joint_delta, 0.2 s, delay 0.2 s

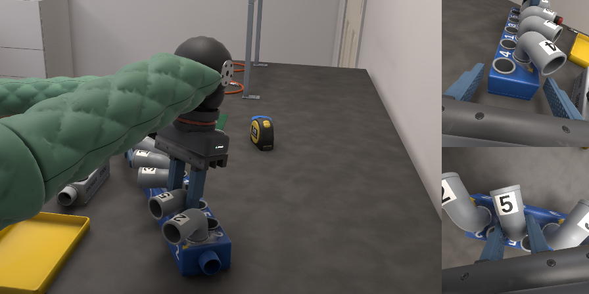R joints 113 78 -107 91 -84 104 16, 675 -703 76, -17 1 -99, 5 100 0, 30. L joints 76 -16 -69 42 128 -68 105, 801 -502 48, -45 -82 -34, -88 48 0, 90. Torso joints 453. Camera 189 -1194 461, 70 60 -39, 66 -75 4

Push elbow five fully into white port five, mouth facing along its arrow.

R501500500500500501499470 L570538451522482462556500 T498
